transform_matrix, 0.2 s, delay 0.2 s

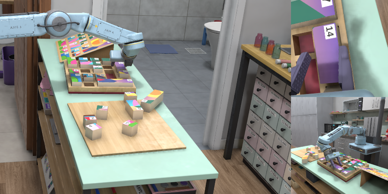R 709 386 58, -13 66 -74, 98 19 0, 49. Base. Camera 678 -1659 763, 6 92 -39, 99 -3 10
matrix: -0.142 0.981 -0.132 0.709 0.727 0.194 0.659 0.386 0.672 -0.003 -0.741 0.058; gripper: 0.049
base: 0.000 0.000 0.000

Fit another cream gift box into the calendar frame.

matrix: -0.262 0.944 -0.202 0.685 0.749 0.331 0.574 0.337 0.608 -0.001 -0.794 0.096
